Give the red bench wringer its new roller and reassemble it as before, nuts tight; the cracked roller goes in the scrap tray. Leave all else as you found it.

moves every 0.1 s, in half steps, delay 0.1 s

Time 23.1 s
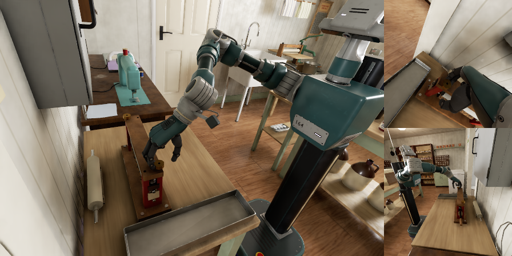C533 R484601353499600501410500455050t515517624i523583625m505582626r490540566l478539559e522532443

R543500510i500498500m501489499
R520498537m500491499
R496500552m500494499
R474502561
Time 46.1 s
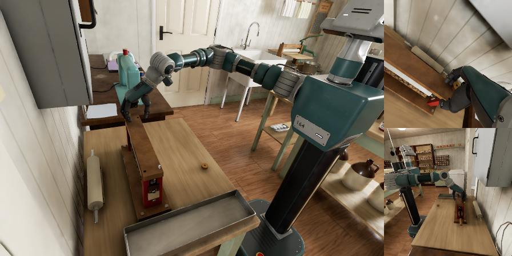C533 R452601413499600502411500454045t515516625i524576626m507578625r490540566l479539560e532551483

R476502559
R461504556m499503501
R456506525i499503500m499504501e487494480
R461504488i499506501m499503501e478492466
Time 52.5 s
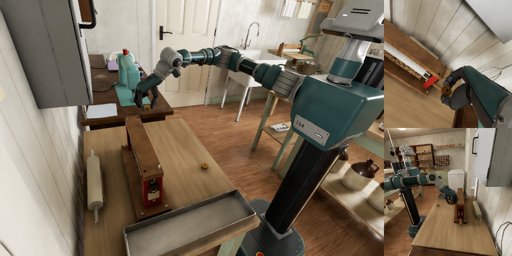C533 R459601435499600501410500455021t516528624i524564625m507566625r490543556l478542551e544554498

R555560556500502500500
R550566553500502500500
R547570550498502499500
R542578544500502497500
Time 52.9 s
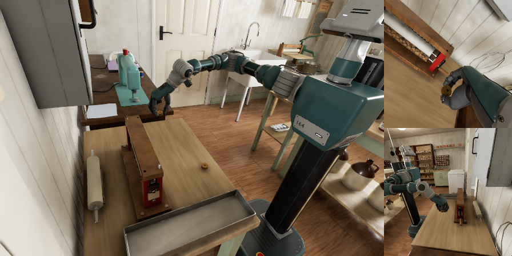C533 R471614447500600502410500457021t516528624i524564625m507566625r490543556l478542551e557560509

R535584536501502498500
R526588525
R520590517500502500500
R513576510
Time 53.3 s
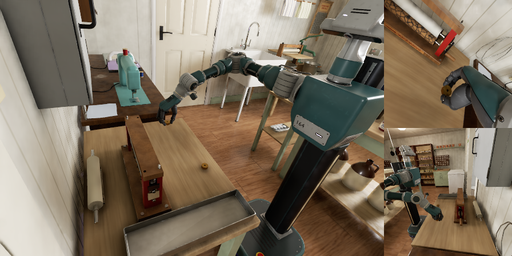C533 R478630455501600502409501458021t516528624i524564625m507566625r490543556l478542551e564562513

R508558503
R504538498
R502520497
R502506497
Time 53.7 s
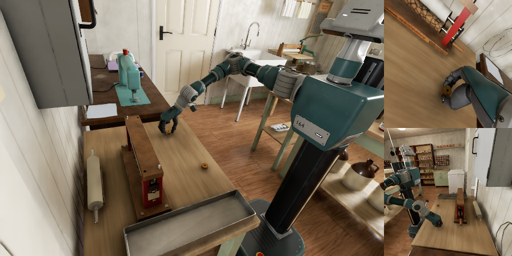C533 R480647457501600502409502458021t516528624i524564625m507566625r490543556l478542551e562563511

R503500500
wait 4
R503498500
hold
hold
R501500498t501513497i499494498m499494498
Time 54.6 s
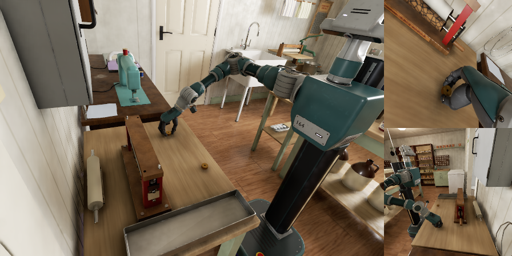C533 R480648457501600502409501458021t516528624i524564625m507566625r490543556l478542551e561563511

Rt500504499i500498499m500498499
Rt500499500i500501500m500501500
Rt500499500i500501500
Rt500499500i500502500m500502500
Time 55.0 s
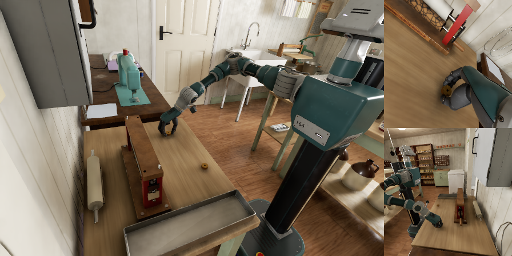C533 R480648457501600502409501458025t516526625i524565625m506567625r490543556l478542551e561563511

R503498500t500498500i500502500m500503500
Rt500495500i500507500m500506500r500499501l500499501
R503492500t500494500r500499502l500500503
R503478500t500496500i499505500r500498506l500499503
R502462497r500499504l501497504
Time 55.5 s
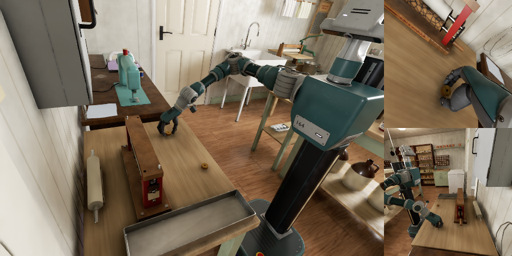C533 R480647457501600502409501458036t515521624i524572625m506573625r490542558l478541553e561563511

R502450491t500494500i500506500m500506500r500497504l501498504
R499442484t500489500i500511500m500511500r500498504l500500503
R496440475t500485500i500516500m500515500l500501503
R494438465t500486500i500514500m500514500l500500502
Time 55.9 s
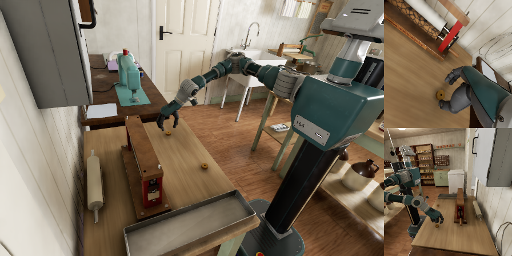C533 R479636455501600502409501458054t515512625i524581625m506581625r490539564l478539558e564562512

R492434451r500501501
R489430442r500501501
R488428433m500501500r500501501
R485428426
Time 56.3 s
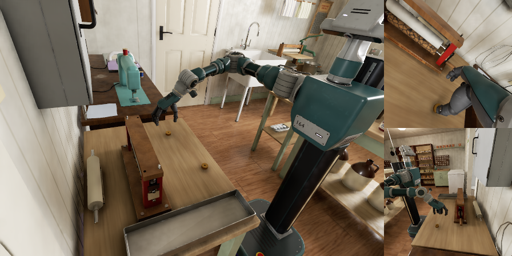C533 R476622444501600501409501458076t515501625i524592625m506593625r490540565l478539559e559561510

R485430424
R483434422e450480460
R484438421e446472452
R482440417
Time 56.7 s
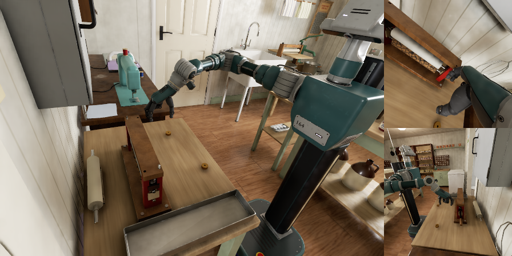C533 R472607427501600501409501459077t515501625i524592625m506593625r490540566l478539559e548558502

R482444414
R483450412
R482454411
R481458408
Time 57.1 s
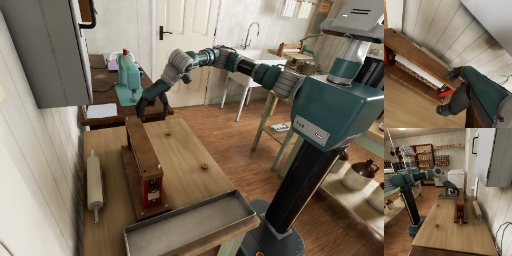C533 R467595408501600501409501459077t515501625i524592625m506593625r490540566l478539559e536552489

R481468406
R481478408
R485496424
R489512444
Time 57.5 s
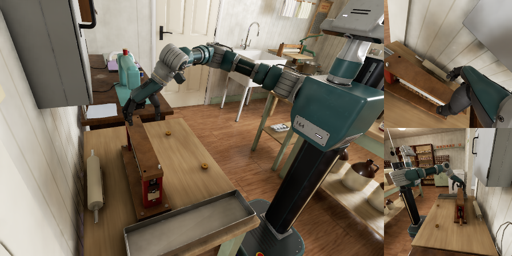C533 R462589388501600502409501459077t515501625i524592625m506593625r490540566l478539559e526547472

R496530472
R500546490t500502500i500497500m500497500
R502556497t500504500i500495500m500495500
R503554500t500504500i500495500m500495500
